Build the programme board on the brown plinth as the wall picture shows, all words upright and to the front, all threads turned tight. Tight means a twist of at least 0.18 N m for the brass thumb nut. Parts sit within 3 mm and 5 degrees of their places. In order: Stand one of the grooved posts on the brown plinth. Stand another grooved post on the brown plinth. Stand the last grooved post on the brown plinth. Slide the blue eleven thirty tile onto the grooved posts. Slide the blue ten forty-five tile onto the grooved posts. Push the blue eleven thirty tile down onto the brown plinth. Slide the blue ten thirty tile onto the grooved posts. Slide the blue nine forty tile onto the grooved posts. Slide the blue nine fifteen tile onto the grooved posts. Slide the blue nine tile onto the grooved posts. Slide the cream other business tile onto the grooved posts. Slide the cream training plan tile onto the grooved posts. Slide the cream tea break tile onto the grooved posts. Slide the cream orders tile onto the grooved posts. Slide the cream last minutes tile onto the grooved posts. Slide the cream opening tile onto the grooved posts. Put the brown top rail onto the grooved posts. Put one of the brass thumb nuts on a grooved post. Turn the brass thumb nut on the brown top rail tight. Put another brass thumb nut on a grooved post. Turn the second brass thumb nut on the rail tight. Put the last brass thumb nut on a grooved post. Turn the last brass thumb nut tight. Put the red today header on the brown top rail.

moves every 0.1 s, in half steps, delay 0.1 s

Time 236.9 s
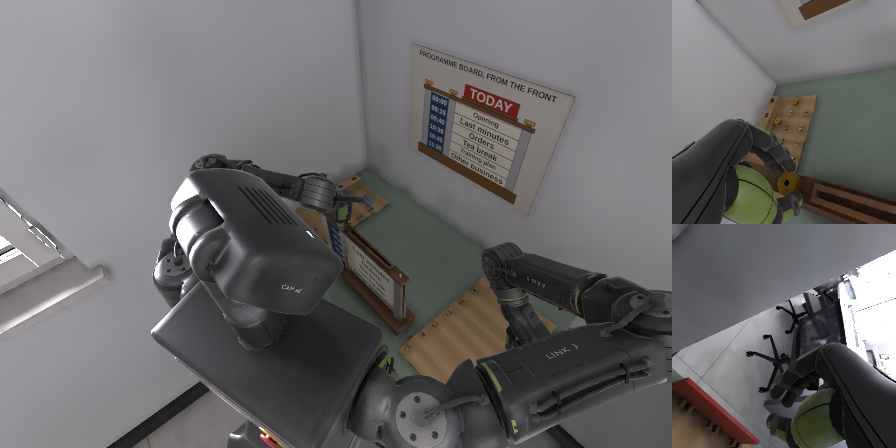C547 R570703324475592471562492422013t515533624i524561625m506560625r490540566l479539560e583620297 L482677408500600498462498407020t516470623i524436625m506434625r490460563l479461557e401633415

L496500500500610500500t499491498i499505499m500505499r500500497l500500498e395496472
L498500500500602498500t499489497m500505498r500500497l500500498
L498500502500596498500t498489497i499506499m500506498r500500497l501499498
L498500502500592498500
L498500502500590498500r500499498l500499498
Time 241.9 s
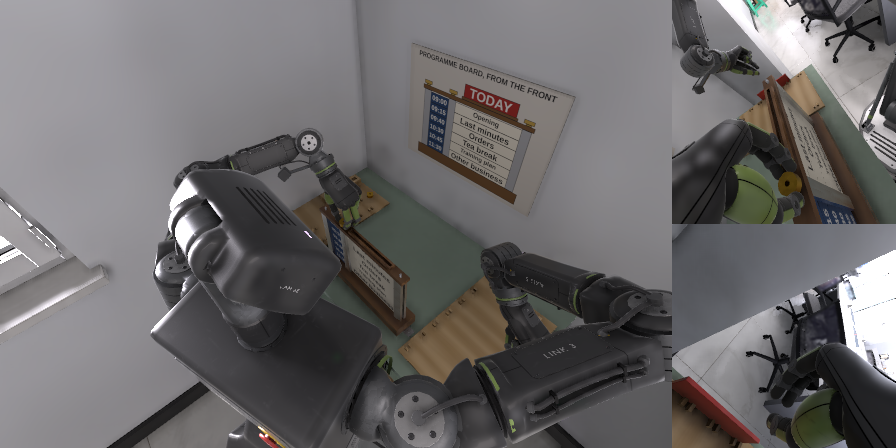C547 R570703324475592471562492422013t515533624i524561625m506560625r490540566l479539560e583620297 L482676409499600499425500566023t517472624i524435625m506434625r491458557l478460551e394637413

L496490498500408498500
L498492496500410498500e450482483
L498494496500410498500e462478486
L500496498500412498500
L502498498500412500500i500501500r499501502l500500501e502510502
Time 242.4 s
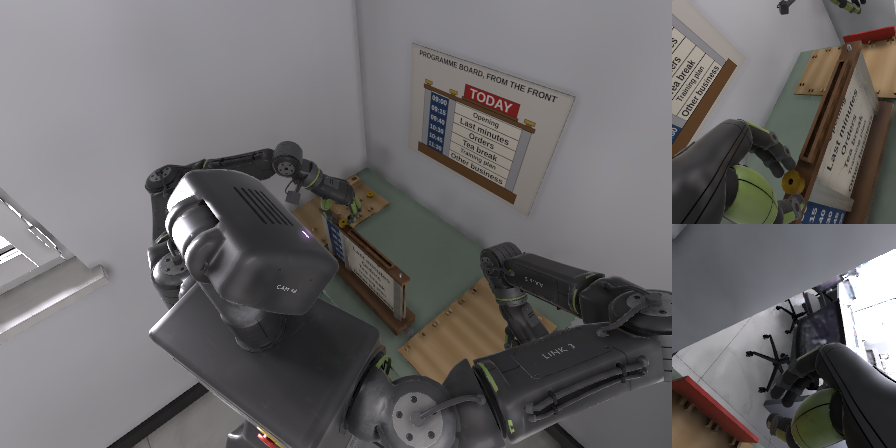C547 R570703324475592471562492422013t515533624i524561625m506560625r490540566l479539560e583620297 L481675409500600499402500481025t516473624i524433625m506432625r491458557l479460552e382633409

L502498496500408500500t499501500i499500500m500499500r500502503l500501502e533538511
L500498496500400500500i500499500m500501500r499501505l500501504e556546519
L500498498500392500500t499500500m500501500r500500508l500501506
L500500498500386500500t500494499i500502500m500503499r499500505l500500504
L502504498500388500500t500489498i499505499m500505498r500499500l500499500e615496523
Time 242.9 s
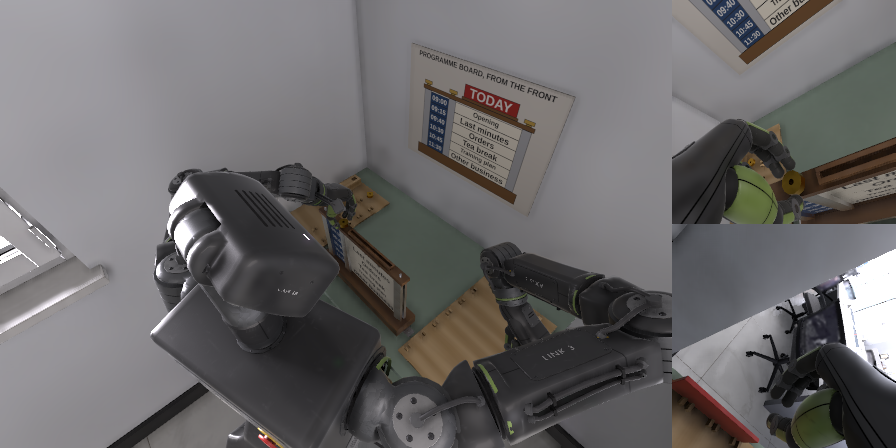C547 R570703324475592471562492422013t515533624i524561625m506560625r490540566l479539560e583620296 L482675408501600498461498408022t516470623i524434625m506434625r490460565l478461558e398641414

L502508498500396502500t501487497i499506499m500505498r500500497l501500497e608458517
L500506498502450502500t501491498l501499498e549428511
L496506500500524502500t502491498i500505499m500505499r500500497l501499498e470444501
L492506499498576504500l500500498
L492506501498602504500t502490498r500500497l500500498
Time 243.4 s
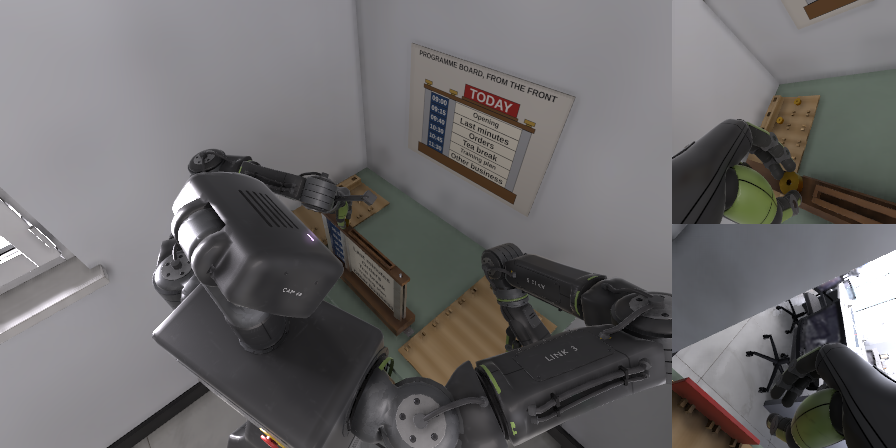C547 R570703323475592471562492422013t515533624i524561625m506560625r490540566l479539560e583620296 L482676408501600499467499406018t516468623i524435625m506436624r490459561l479460555e402630416

L494508501498608502500t500490497i499506499m500505499r500499497l500500498
L496506500500604500500
L498506500500598500500r500499498l500499498
L498508500498592500500
L498506500498588500500t499490497r499499498
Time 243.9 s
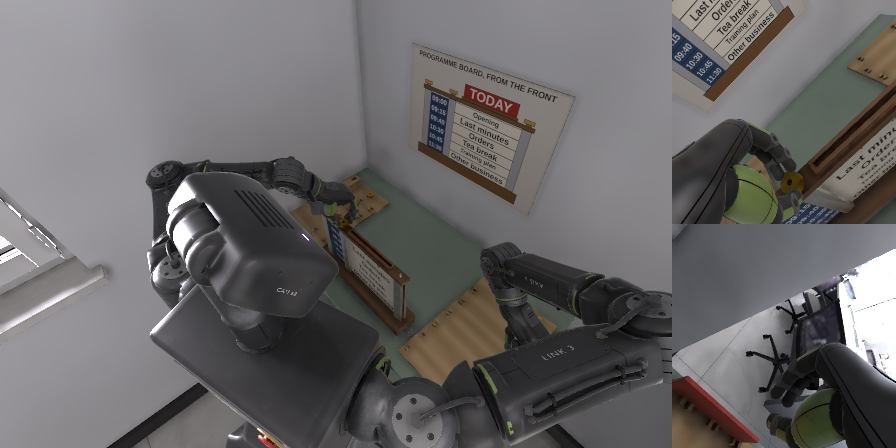C547 R570703324475592471562492422013t515533624i524561625m506560625r490540566l479539560e583620297 L481676408500600499403500478018t517468623i524435625m506436624r490459557l478459552e383631410

L496506502500586500500
L498506500500586500500
L500506500498588500500
L500506500498588500500e550528517
L500506500498588500500
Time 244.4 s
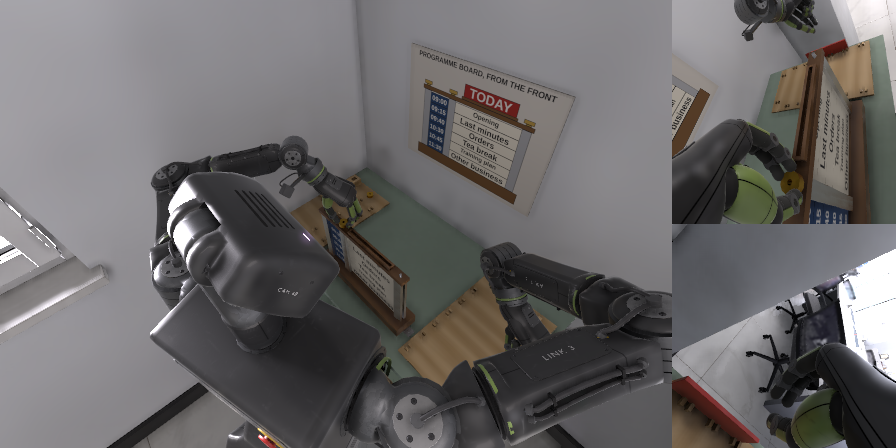C547 R570703324475592471562492422013t515533624i524561625m506560625r490540566l479539560e583620297 L482676409500600500415500553018t517468623i524435625m506436624r490458556l478459551e389635412

L498506498498574500500t499495499i500503499m500502499
L498506498498546500500t500501500i500501500m500501500
L498502498498502500500t500502500i500498500m500498500
L498496498500450500500t500502500i500497500m500497500
L496492498500418500500
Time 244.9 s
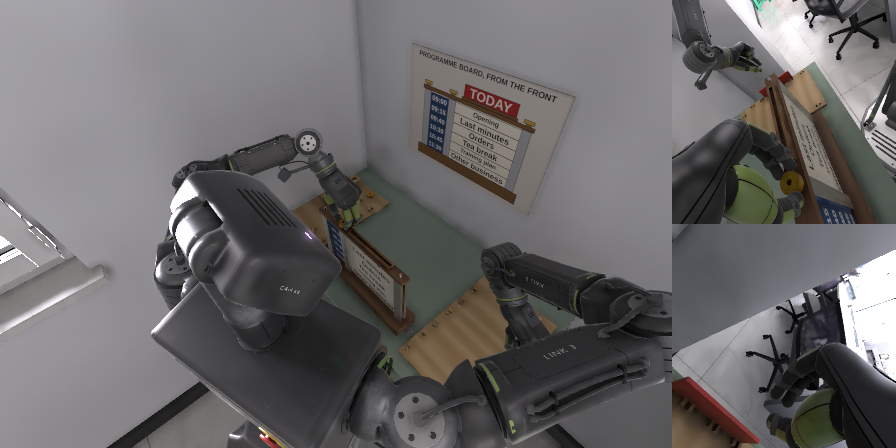C547 R570703324475592471562492422013t515533624i524561625m506560625r490540566l479539560e583620296 L482676409499600500421499562023t517471624i524433625m506434624r490458556l478459551e393637413

L496490496500410498500e444480481
L498492496500410498500r500500501e450476483
L500494496500410498500t499502500m500499500r500502503l500501504
L500498498500412500500t499503501m500498501r500502506l500501503
L500498498498412500500i500499500r500501504l501503504e510520503
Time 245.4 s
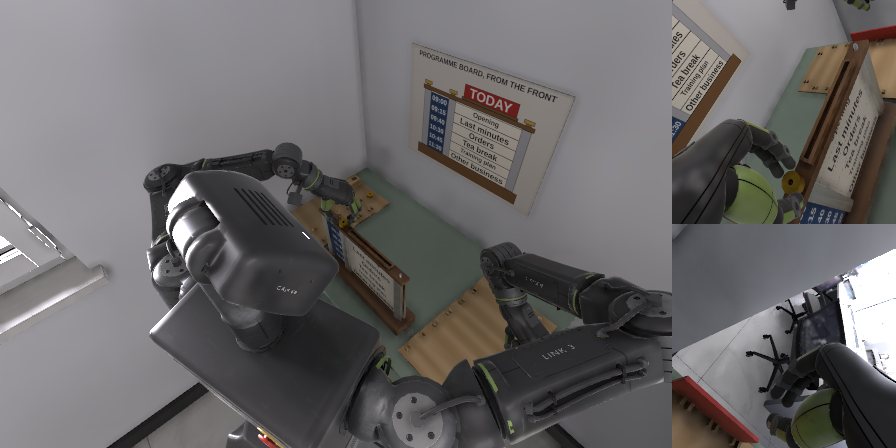C547 R570703324475592471562492422013t515533624i524561625m506560625r490540566l479539560e583620297 L481675408499600499403499476027t516473624i524432625m506432625r490460560l478460554e382632409

L502498498500406500500t499502501r500500503l501502503e537552512
L500500498500398500500t499496500i500504500m500504500r500500505l501501505e566566518
L500500498500388498500
L500502498500384500500m501504500
L502506498500390502500i499500500m501500500l500499500e617482523
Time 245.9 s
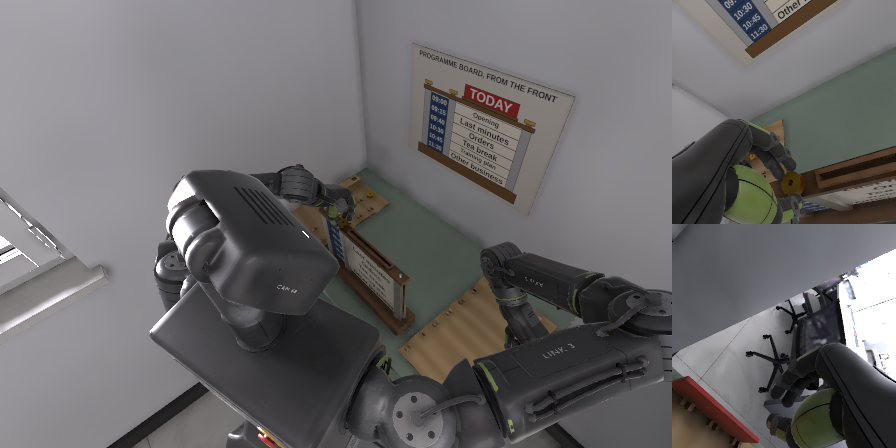C547 R570703324475592471562492422013t515533624i524561625m506560625r490540566l479539560e583620297 L482676408501600498466498406021t515471624i524435625m506435625r490460566l479461560e400644414

L502508498500408502500t501494498i499501499m500501499r500500498l500499498e596452517
L498504498502472502500t501493498r500500497l501500497e529456507
L496502498500542502500t502491498i500504499m499505498r500500497l501500497
L492502501500588502500t501491498i499505499m500506498r500500497
L492500501500610500500t500491498i499506499r500500497l500500498
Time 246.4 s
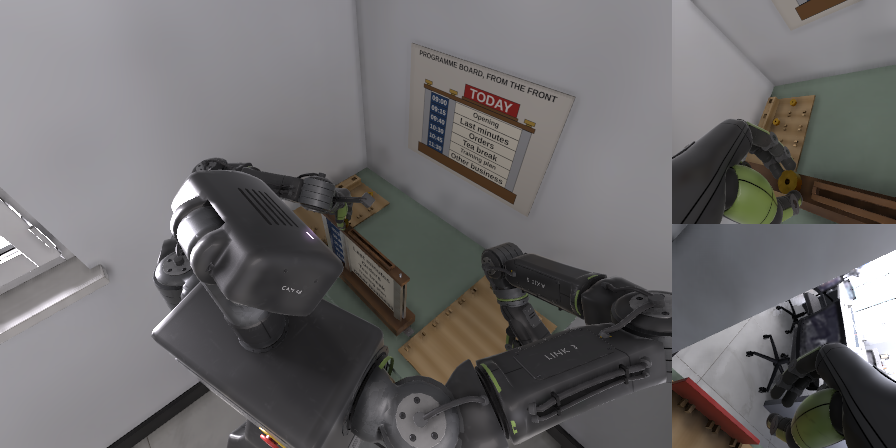C547 R570703324475592471562492422013t515533624i524561625m506560625r490540566l479539560e583620297 L482677408500600498460499408019t516469624i524435625m506435624r490460562l479461556e401636415

L496500500500610500500t499490497i499506499m500506499r500500497l500500498e397494472
L498500502500600500500t499488497r500500497l500499498
L500502502500594500500i499506498m500506498r500499497l501499498
L498500500500590498500
L498500500498588498500r500499498l500499498
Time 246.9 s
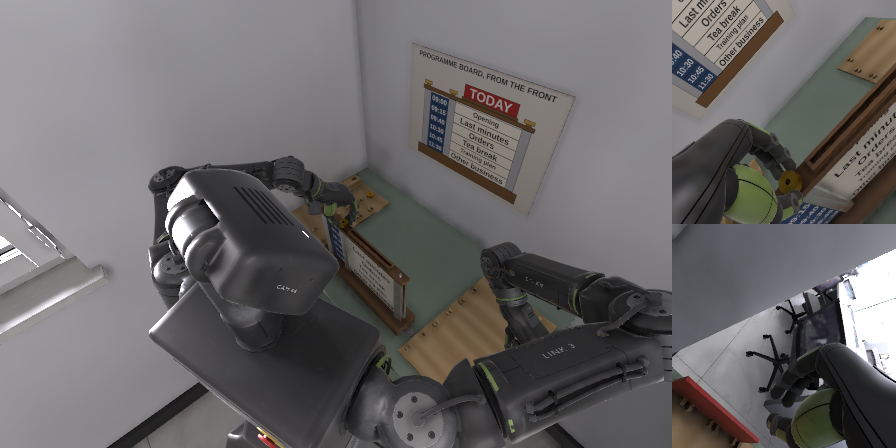C547 R570703324475592471562492422013t515533624i524561625m506560625r490540566l479539560e583620297 L481677408500600499403499477018t516469624i523435625m506436625r490459558l479460553e382635409

L498500502498588498500
L500500502500590500500
L500500500500590500500t498488496r500499499l500499499e550522517
L500500500500590500500
L500500498500582500500t498492498i500504500m500504499
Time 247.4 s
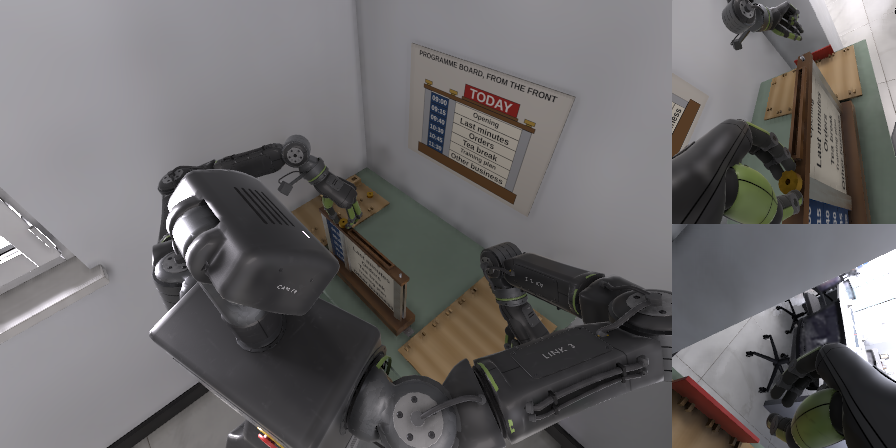C547 R570703324475592471562492422013t515533624i524561625m506560625r490540566l479539560e583620297 L481677409500600499421500562018t516469624i523435625m506436625r490458556l478458551e391639412

L500500498500556500500t500498500i500501500m500501500l500501500
L500500498500530500500t501501500i500499500m500499500r500501501l500501501
L498500498500512500500t500503500i500496500m500497500
hold
Lt500502500i500498500m500498500
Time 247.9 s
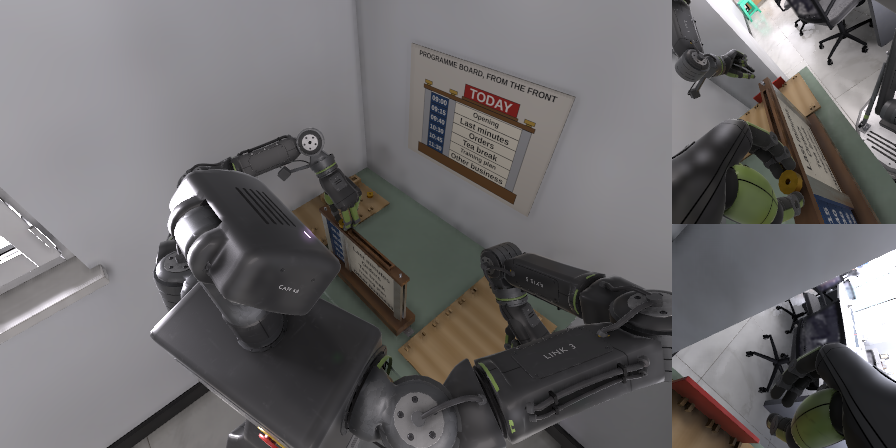C547 R570703324475592471562492422013t515533624i524561625m506560625r490540566l479539560e583620297 L481677409500600499436501576025t516472624i524431625m506433625r490459557l478459552e397640414

Lt500503500i500501500r500500502l501500501
L500496498500490500500t499503500i500501500m500499500r500500504l500500503
L498492498500456500500l500500503
L496490498500422500500i500499500l500500503
L496490498500408500500r500500502
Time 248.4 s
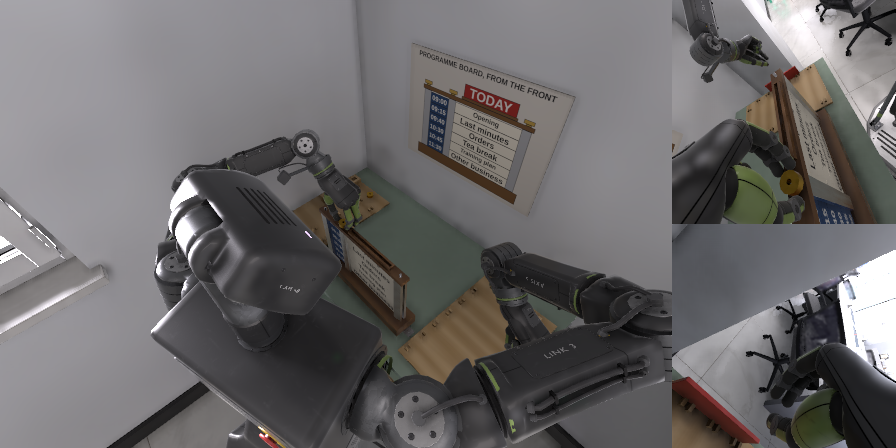C547 R570703324475592471562492422013t515533624i524561625m506560625r490540566l479539560e583620297 L481676409499600499411500546028t515475624i524432625m506432625r490459561l478459556e390639412

L498492496500408500500l500500502
L500494496500408500500r500500502
L500496496500408500500r500500502
L500498496500408500500r500500503l501502503e500510500
L500498498500404498500e531538507
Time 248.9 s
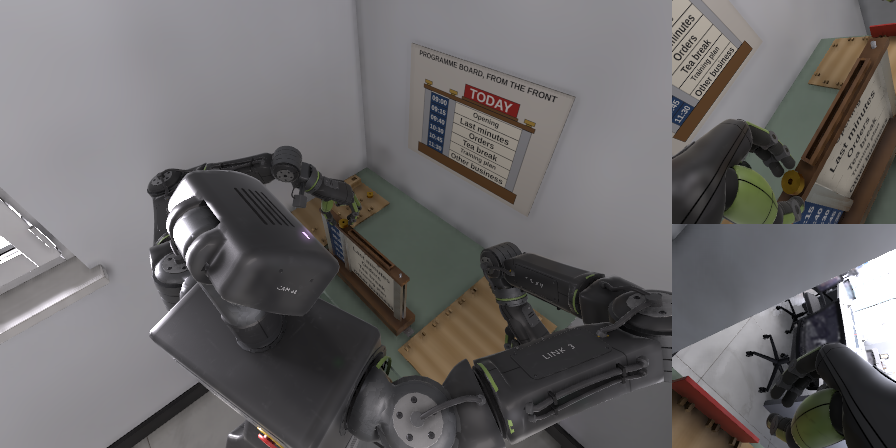C547 R570703324475592471562492422013t515533624i524561625m506560625r490540566l479539560e583620297 L481675408500600498407499463029t515475624i524431625m506432625r490459565l478460559e383637409

L502498498500400500500t500498500i500502500m500502500e560550516
L502500498500392500500t500495500i500504500m500504500
L502500498500386500500i500504500m500504500
L502506496500388502500t500499500i500501500m500501500e615490525
L502508498500400502500t500496499i499502500m500502500r500500499l500500499e602450520
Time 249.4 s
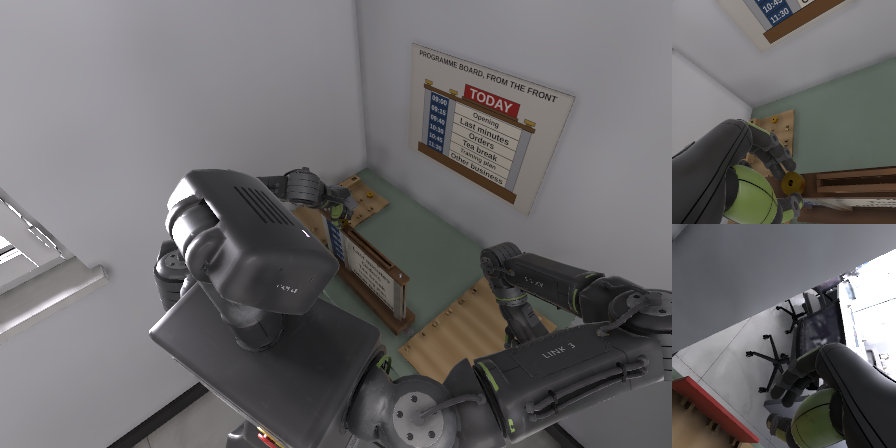C547 R570703324475592471562492422013t515533624i524561625m506560625r490540566l479539560e583620297 L482676408501600498481498402022t515472624i524435625m506434625r490459566l479461560e405644415

L498506500502456502500t501490497i499504499m500504498r500500497l500500497e537446512
L496500500502530502500t501487496i499506498m500506497l501500497
L492500499500582502500t501489497r500500497e411484491
L492500501498608502500t500489497m500507498r500500497l501499497e389490479
L494500501500610500500t499488497i499506499e393490472
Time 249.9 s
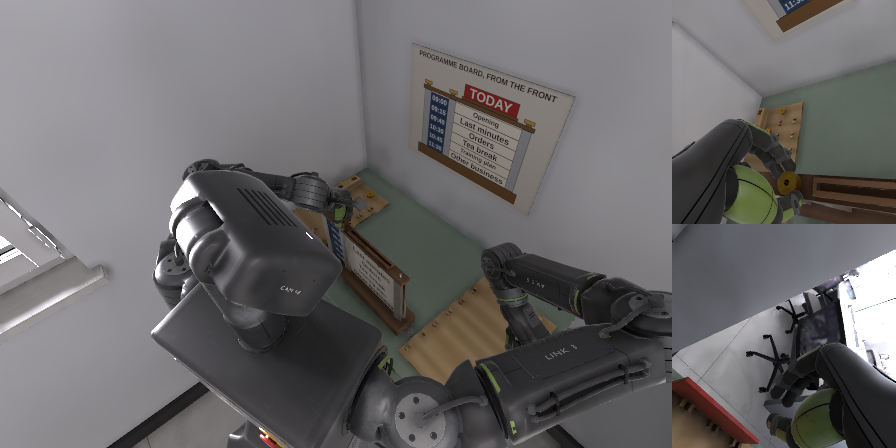C547 R570703324475592471562492422013t515533624i524561625m506560625r490540566l479539560e583620297 L481677408499600498445498416019t517469624i523436625m506435624r491460562l479461556e396635414

L498500502500602498500r499500497l500500498
L498500500500596498500r499500497l500500498
L498500502500592498500l500500498
L498500502500590500500
L498500502500588500500r500499498l500499498
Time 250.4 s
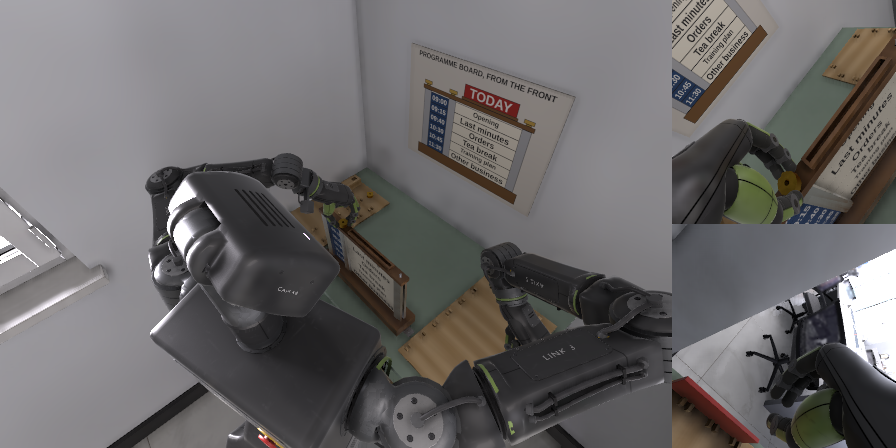C547 R570703324475592471562492422013t515533624i524561625m506560625r490540566l479539560e583620297 L481677409499600499400499498019t517469624i523436625m506436625r490460558l479460553e382634409

L500500500498590500500
L500500500498590500500e546524516
L500500500498590498500
L500500500500584498500t498491497i500504498m500505498r500499500l500499500
L500498500500560500500t499496499i500502499m500502499
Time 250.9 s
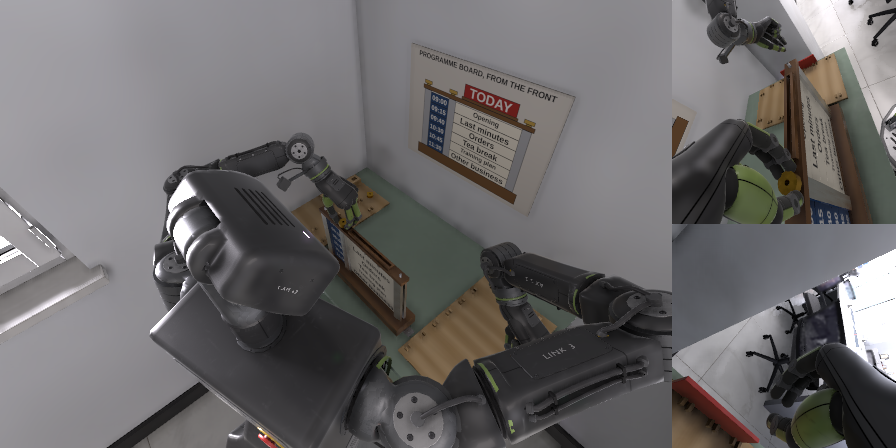C547 R570703324475592471562492422013t515533624i524561625m506560625r490540566l479539560e583620297 L481677409500600499424501565019t517470624i523436625m506436625r490459557l478459551e393639413

L500498498500530500500t500501500i500499500m500499500r500501500l500501500
L498494498500480500500t500503500i500497500m500497500r500501500l500501500
L496490498500432502500t500503500i500497500m500497500
L496488498500410500500
L498490496502406498500
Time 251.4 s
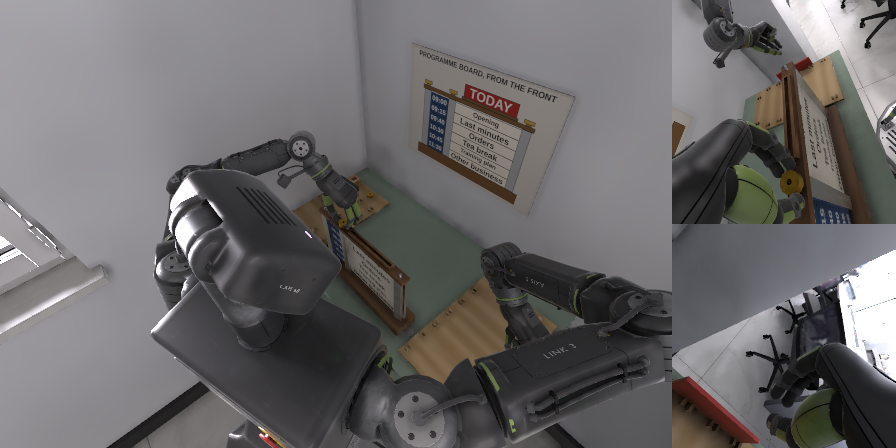C547 R570703324475592471562492422013t515533624i524561625m506560625r490540566l479539560e583620297 L481676409499600499409500541026t517473624i524432625m506432625r490459557l478460551e388638411

L500494496500406498500
L500496496500408500500
L500498496500410500500t499501500r500501502l501501503e502502500
L500498498500406500500t499502500i500499500r500499505e529534507
L500498498500400500500m500499500r500500505l501501506e556552515
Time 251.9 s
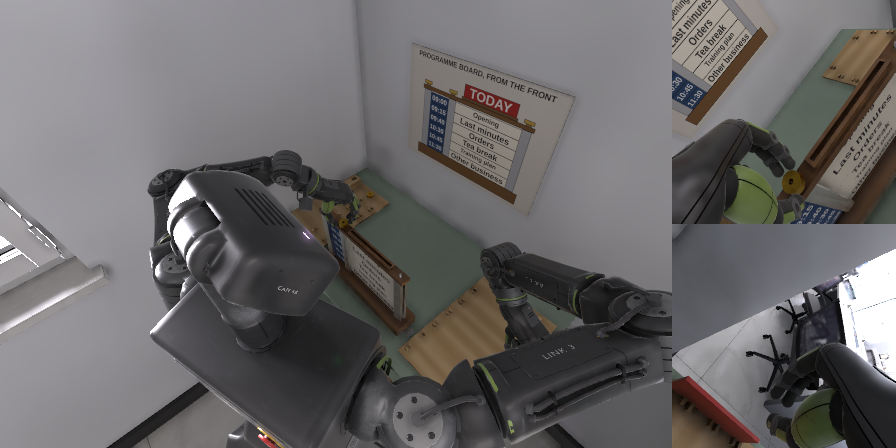C547 R570703324475592471562492422013t515533624i524561625m506560625r490540566l479539560e583620297 L481675408499600498414499450028t516474624i524432625m506432625r490459560l478461554e385639410

L502500498500394498500t499496500i500504500m500504500r500500507l501500506
L502502498500386500500t499496500i500504500
L502504498500388502500i500504500m500504500l500500502e615498525
L502508496500396502500t499500500i500499500m500499500e608464519
L498506498502442502500t501495499i499501500m500501499r500500499l500500499e556446513
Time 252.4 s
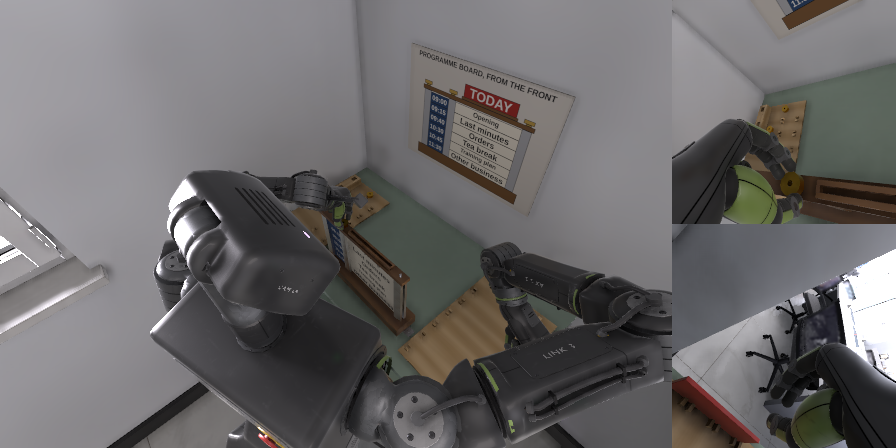C547 R570703324475592471562492422013t515533624i524561625m506560625r490540566l479539560e583620297 L482677408501600498486498401022t514472624i524435625m506435625r490460566l479461559e409641415

L496502500502516502500t502490497i499504499m500504498r500500497l501500497
L494500501498574502500e417478494
L492502501498604502500t500493498i500503499r500500497l501500497
L494500501500610500500t499492498i500504499m500504499r500500497
L496500500500604500500t498491498m500505499l500500498
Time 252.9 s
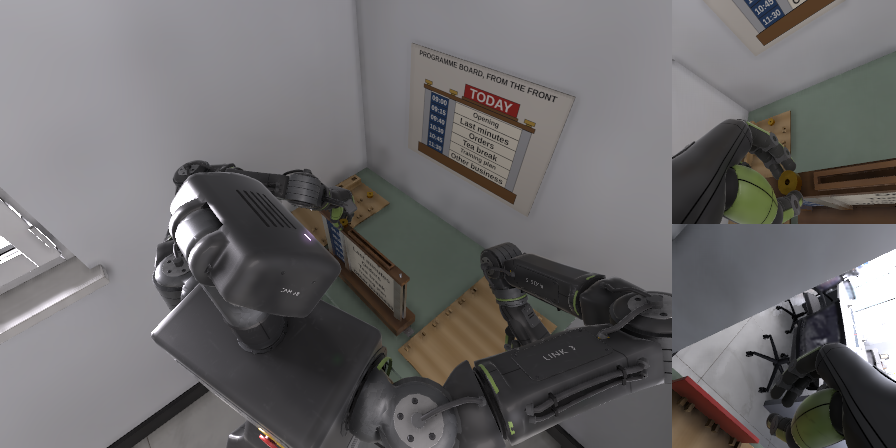C547 R569703324475592471562492422013t515533624i524561625m506560625r490540566l479539560e583620296 L481677408500600498426499433020t516469623i524435625m506435624r490460561l479461555e391635413

L498500500500598500500i499505499r500500497l500500498e435492476
L500500500500594498500t499489497i499506498m500506498l500500498
L498500502500590498500i499506498m500507498r500499497l500499498
L498500502498588500500t499488497l500499498
L498500500498590500500
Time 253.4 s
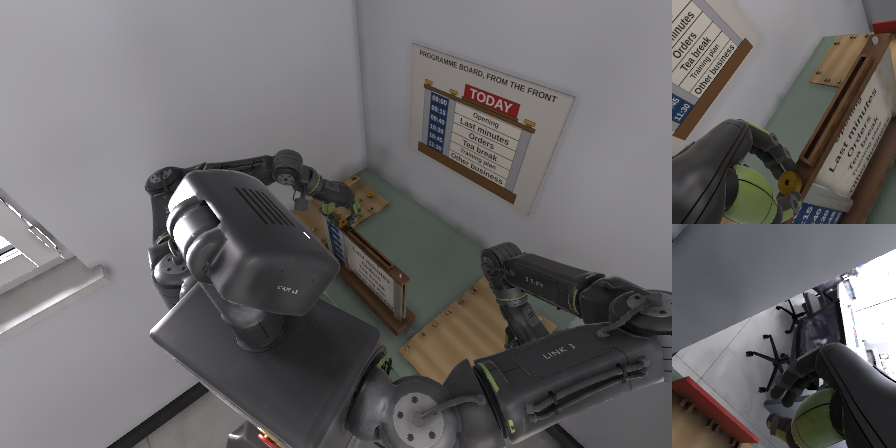C547 R570703324475592471562492422013t515533624i524561625m506560625r490540566l479539560e583620297 L481677409499600499400499503019t515470624i523436625m506435625r491459558l479460553e383635409

L500498500498590498500r499499499l500499499e540522514
L500498500500588498500
L500500500500586500500t500489497i499505499m500506498
L500498500500568500500t500495499i500502500m500503499
L500498498500538500500t500501500i500499500m500499500r501501500l500501500
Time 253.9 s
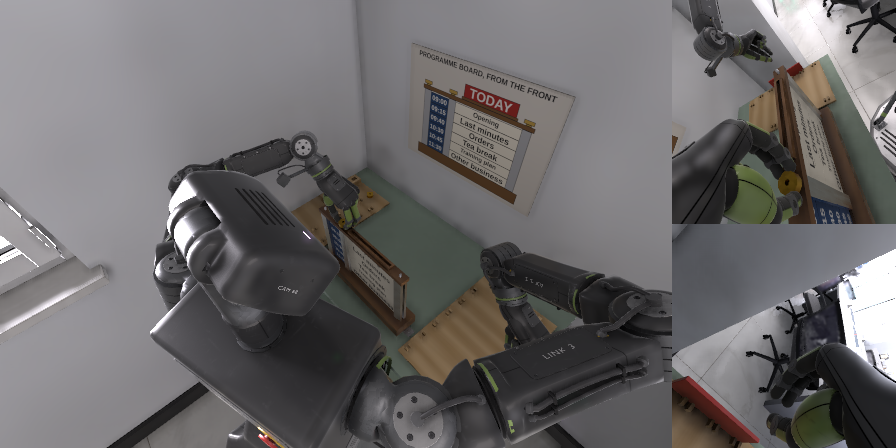C547 R570703324475592471562492422013t515533624i524561625m506560625r490540566l479539560e583620297 L481677409500600499432501573020t515470624i524435625m507435625r490459557l478459552e396639414

L500496498500488500500t500503500i500498500m500497500
L498490498502438500500i500497500
L496488498502412500500i500498500
L496490496500408500500
L498494496500408498500
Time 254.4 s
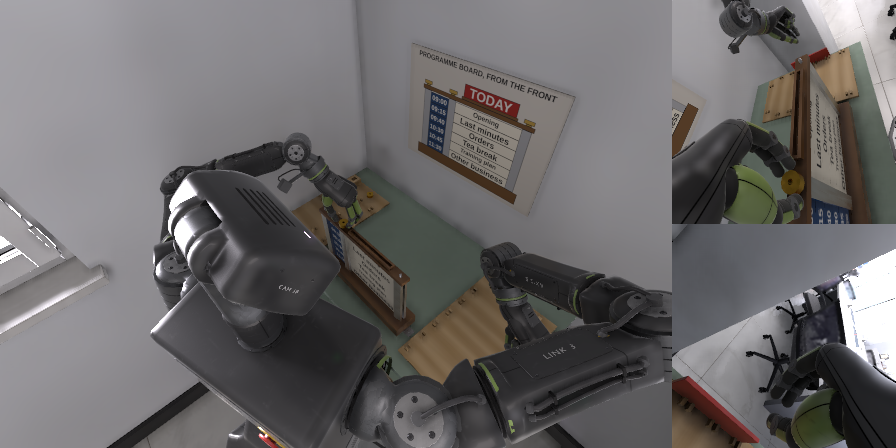C547 R569703324475592471562492422013t515533624i524561625m506560625r490540566l479539560e583620296 L481675409499600499404499528025t515472624i524432625m507432625r491460557l478460552e386637411

L500496498500408498500t500501500i500501500r500500501l500500501
L500498498500408498500t500502500r499500503l500500503
L500498496500406500500m500499500e523528506
L502498496500402500500i500499500r500501503l500500503e552558513
L500500498498394500500t500496500i500504500m500504500r500500507l501501506
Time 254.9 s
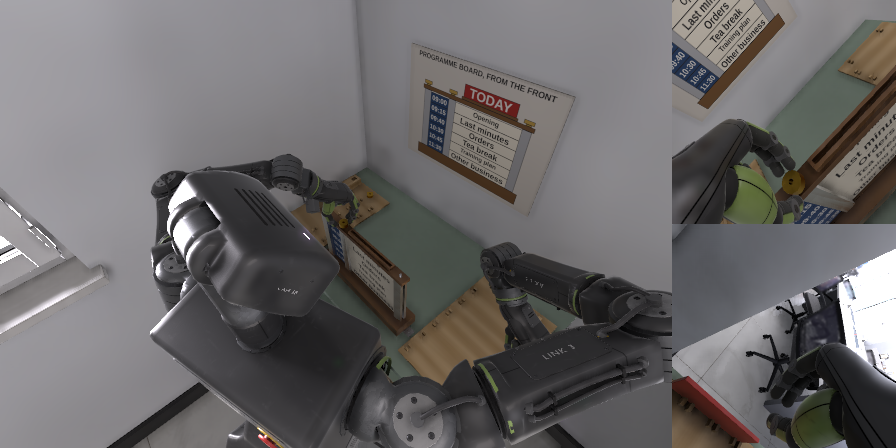C547 R570703324475592471562492422013t515533624i524561625m506560625r490540566l479539560e583620297 L481675408500600498416499445027t515474624i524433625m507432625r490460560l478460555e387642410

L500502500498386500500l501501505
L502504498500386502500m500504500e613506527
L502506496500394502500t500499500i500499500m500499500r500500501e613468521
L500508498502430502500t501494498i499501499m500501499r500500498l500500498e568446515
L496504498502502502500t502492498m499503498r500500497l501500497e494454505
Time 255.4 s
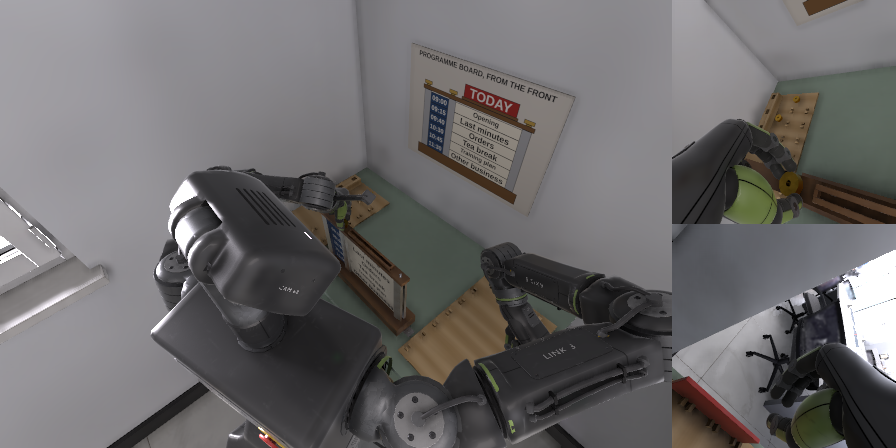C547 R570703324475592471562492422013t515533624i524561625m506560625r490540566l479539560e583620297 L482677408502600498493499400021t515471624i524435625m507434625r490460566l479461559e411638416

L494502499500564502500t502491498i499505499m499506498r500500497
L494500501500600502500t501491498i500506499r500500497l501499497
L494500501500610500500t499490498m500506499r500500497
L496500500500606500500t499489497i499507499r500500497l500500498
L498500502500598500500i499507498r500500497l500500498
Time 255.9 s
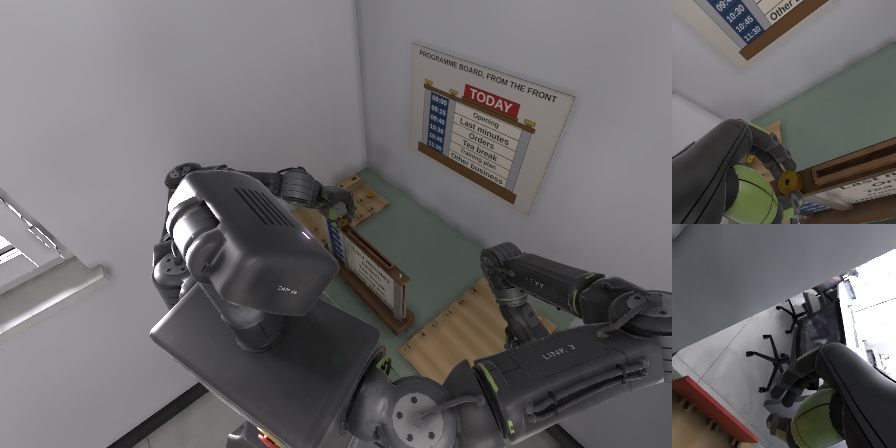C547 R569703324475592471562492422013t515533624i524561625m506560625r490540566l479539560e583620297 L481677408500600498422499437018t517469624i524436625m506436625r490460561l479460555e388635412

L500500502500594500500t499488497m500506498l500500498
L498500502498590498500r500499497l500499498e479496490
L498500500498588498500
L498500502500588498500
L500500500500590500500r499499499l500499499
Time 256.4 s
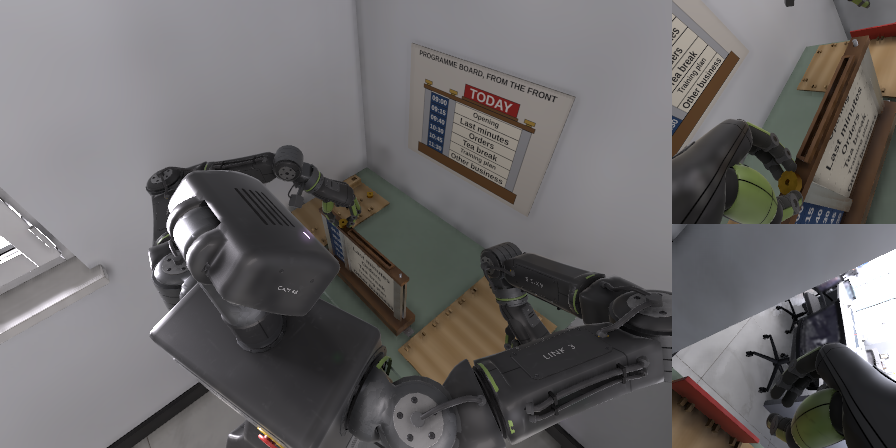C547 R570703324475592471562492422013t515533624i524561625m506560625r490540566l479539560e583620297 L481677409500600499403500523018t516469624i524436625m506436625r490459557l479459552e384635410

L500500500500590500500e552528517
L500500500498588500500
L500500500498572500500t499494498i499503499m500503499
L500498498500546500500t500501500i500500501m500501500r501500500
L498498498500522500500t500502500i500498500m500498500
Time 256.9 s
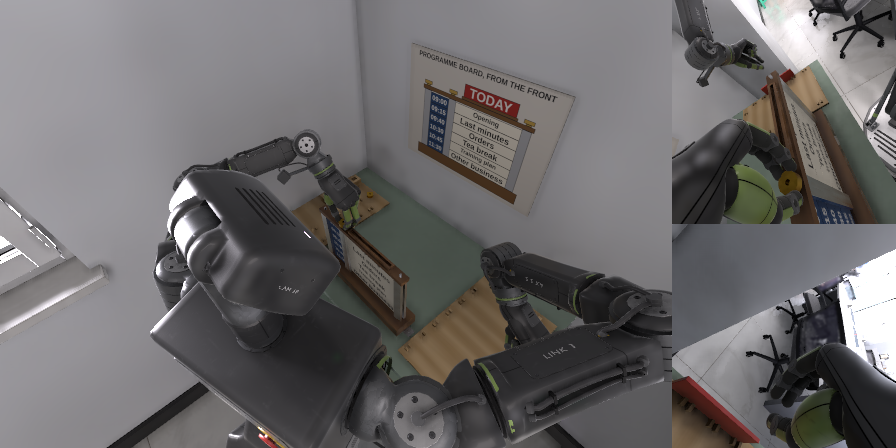C547 R570703324475592471562492422013t515533624i524561625m506560625r490540566l479539560e583620297 L482677409500600499433500574020t516470624i524435625m506436625r490459557l478458552e397640414

Lt500503500i500496500m500496500
L498500498
hold
Li500501500
Lt499502500i500501500r499501504l500501501
L500496498500494500500i500500501l501503503
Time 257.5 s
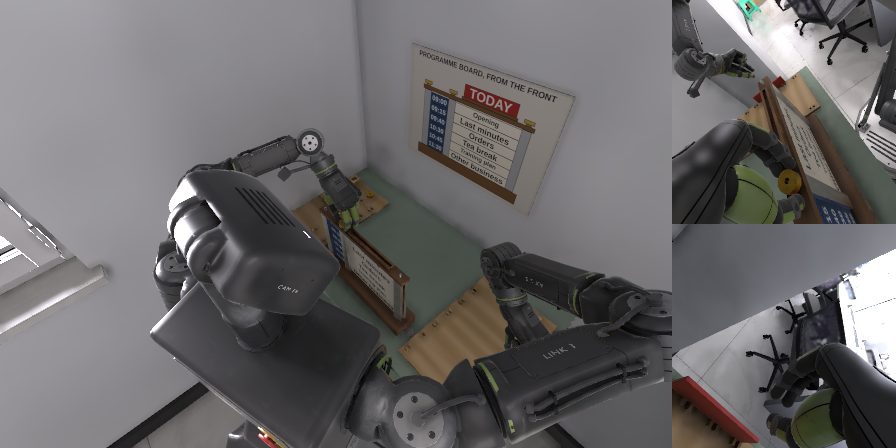C547 R570703324475592471562492422013t515533624i524561625m506560625r490540566l479539560e583620297 L481677409500600499435501576026t516473624i524433625m506432625r491459558l478459552e397640414

L498492498500460500500i500499500m500499500l500502505
L498490498500424500500r500500505
L496490498500410500500l500500502
L496492496500408500500r500500504l501500502
L498494496500406500500e458480486
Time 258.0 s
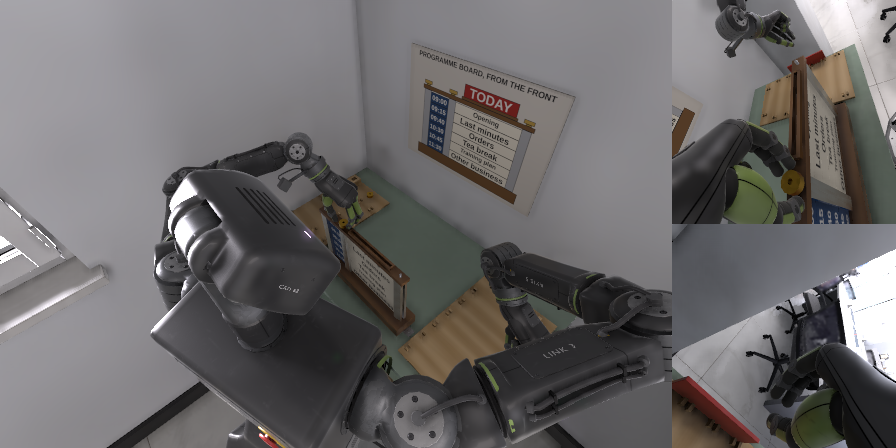C547 R569703324475592471562492422013t515533624i524561625m506560625r490540566l479539560e583620297 L481676409499600499405500532029t515475624i524432625m506431625r490460564l478461557e385638410

L500496496500408498500l500500502
L502498498500408498500l500500502e504504500
L502498498500404500500e533540509
L500498498500400500500m500501500e560556514
L500500498500392500500t500496500i500504500m500504500
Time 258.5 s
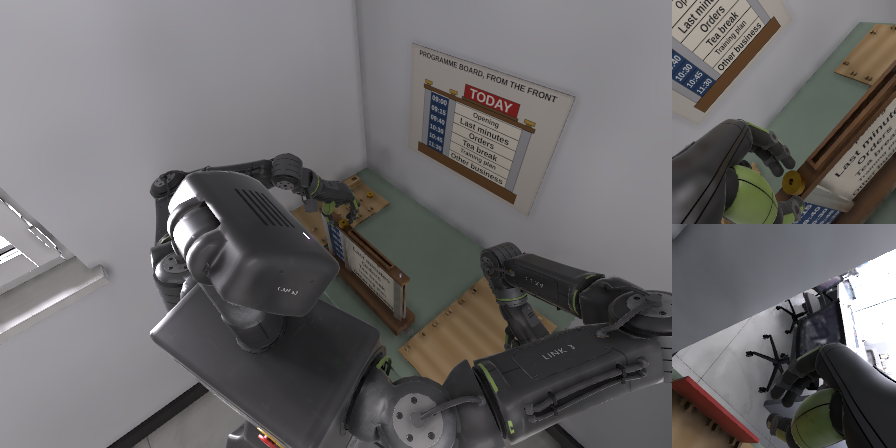C547 R570703324475592471562492422013t515533624i524561625m506560625r490540566l479539560e583620297 L481675408500600498415499448029t515475624i524431625m506431625r490460566l478461559e388642411

L500502498500386500500
L502504496500388502500t500496500i500504500m500504500e615492525
L502506496500398502500t500497500i500502500e603454522
L500506498502450502500t501486496i499506498m500506497r500500498l501500498e548444513
L496502500500524502500t503476491i498511496m500511495r500500497
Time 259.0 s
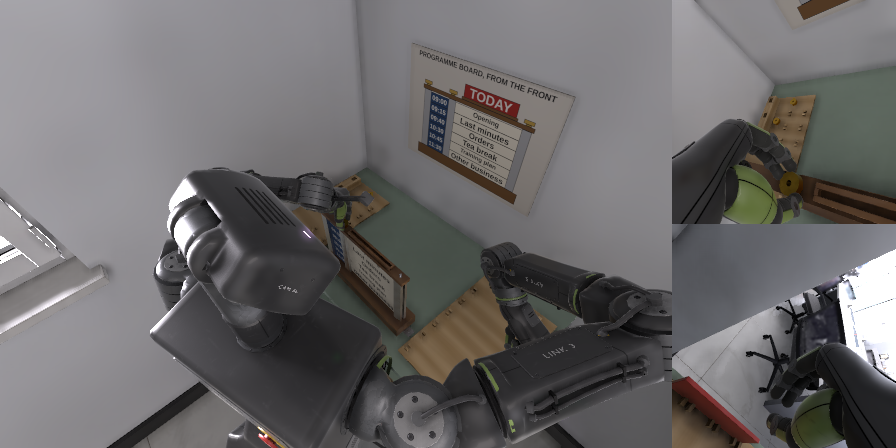C547 R570703324475592471562492422013t515533624i524561625m506560625r490540566l479539560e583620297 L482677408501600499492499400020t515470624i524436625m506435625r490460565l479461559e411638416

L494500501498578502500t503474490i498512496m500512495l501500497
L492500501500606502500i498512496m500513495r500500497e390490481
L494500501500610500500t501475490i498513496r500500497l501500497e393492472
L498500500500602498500t501476491
L498500502500596498500t500478492i498512497m499511496r500500497l500500498
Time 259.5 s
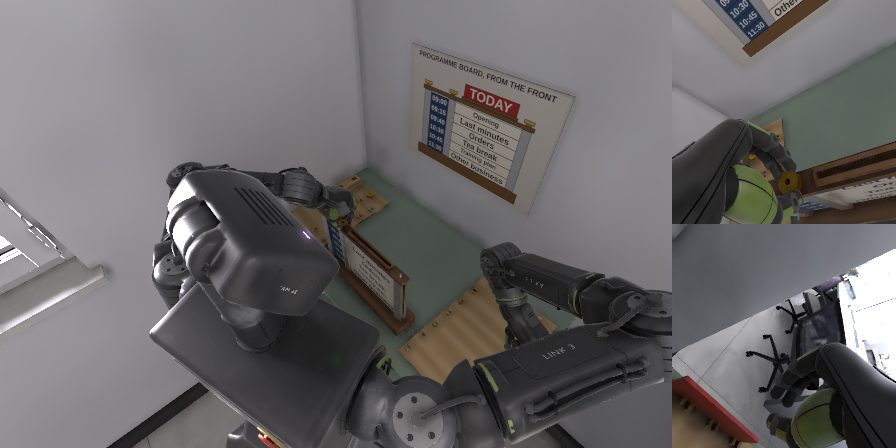C547 R569703324475592471562492422013t515533624i524561625m506560625r490540566l479539560e583619297 L481677408500600498424498434017t517468624i524436625m506436625r490460561l479461555e387635411

L498500502500592500500t500480493i498511497m500510496l500500498
L498500500500590500500t500482494i499509497m500509497r500499497l500499498
L498500500500588498500t499486496i499507498m500506498l500499498
L500500502498588498500t499488496i499506498
L500500502498590500500t499489497m500505498r500499499l500499499
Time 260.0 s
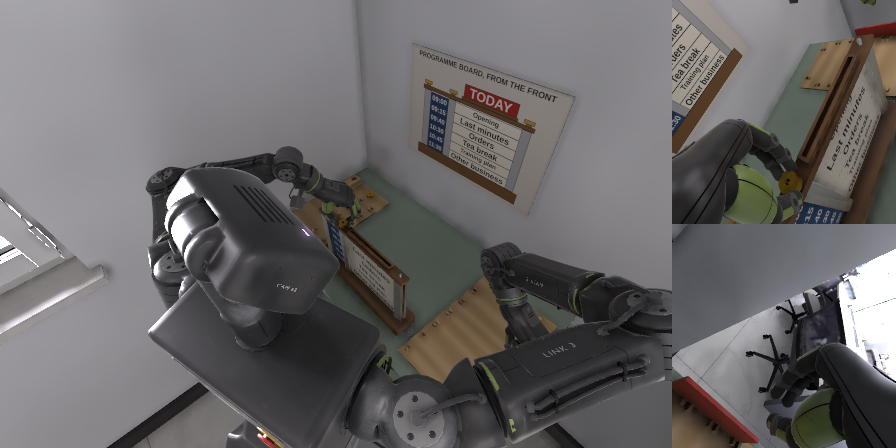C547 R570703324475592471562492422013t515533624i524561625m506560625r490540566l479539560e583620297 L481677409500600499402500520018t516469624i524436625m506436625r490459557l479460552e384636410

L500500500500590500500e556528519
L500500498500586500500
L500498498500564500500t499495499i500502500m500502500
L500498500500534500500t500501500i500499500m500499500r500501500l500501500
L498496498500484500500t500502500i500497500m500497500
